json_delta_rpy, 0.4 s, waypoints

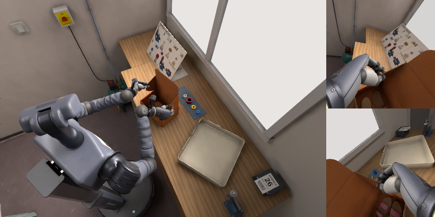R 562 -103 207, 82 15 -55, 7 -98 -17, 0, tips 14 40 125, 23 52 125, 5 53 124, -10 43 56, -22 42 51. L 603 122 207, 72 -42 -55, -40 -90 17, 0, tips 15 -39 124, 24 -51 126, 5 -51 124, -10 -43 56, -22 -41 51. Base. Camera 61 -441 1223, 39 31 -86, 60 -80 -2

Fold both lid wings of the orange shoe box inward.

{"right": {"position": {"x": -2.4, "y": 14.8, "z": -3.4}, "rotation": {"roll": 0.1, "pitch": 0.0, "yaw": 0.3}, "thumb": {"thumb_x": 4.2, "thumb_y": 20.2, "thumb_z": -7.8}, "index": {"index_x": -1.8, "index_y": -8.8, "index_z": -3.6}, "middle": {"middle_x": 1.0, "middle_y": -8.2, "middle_z": -3.8}, "ring": {"ring_x": -0.1, "ring_y": 0.3, "ring_z": -0.2}, "little": {"little_x": 0.4, "little_y": 0.0, "little_z": 0.1}}, "left": {"position": {"x": -8.7, "y": -15.4, "z": -4.1}, "rotation": {"roll": -0.2, "pitch": 0.0, "yaw": -0.2}, "thumb": {"thumb_x": 2.9, "thumb_y": -20.0, "thumb_z": -7.9}, "index": {"index_x": -3.7, "index_y": 11.5, "index_z": -4.4}, "middle": {"middle_x": 0.1, "middle_y": 7.6, "middle_z": -3.4}, "ring": {"ring_x": -0.2, "ring_y": -0.3, "ring_z": -0.2}, "little": {"little_x": 0.4, "little_y": 0.0, "little_z": 0.0}}, "base": {"forward": -0.1, "left": 0.0, "turn_left": 0.0}}
